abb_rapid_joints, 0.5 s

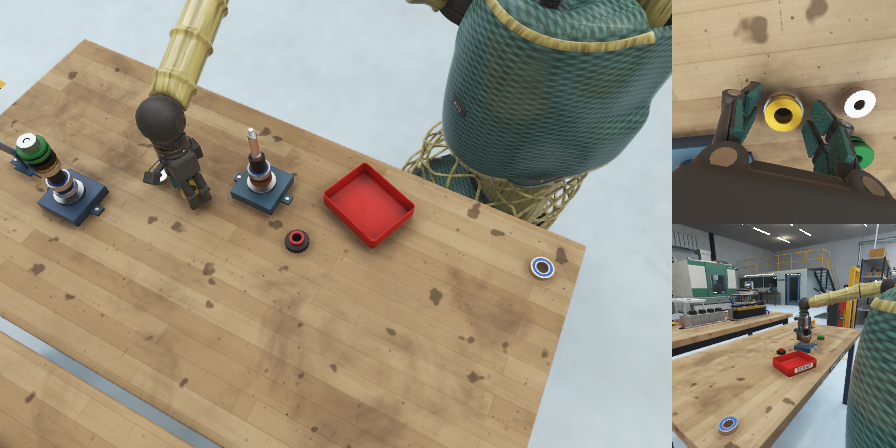R joints 112 23 63 82 113 76 35, 852 -51 23, 0 0 -100, 28 -96 0, 65. Torso joints 396. Camera 805 639 966, -20 -44 -87, -92 40 1
MoveAbsJ [112.2,23.3,63.2,82.2,113.0,76.1,34.9], vmax, fine, tool0;
g_MoveTo 64.6;
Set_torso [396.3];

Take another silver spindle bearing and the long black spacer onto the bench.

MoveAbsJ [113.5,23.6,63.7,82.4,113.4,76.8,34.6], vmax, fine, tool0;
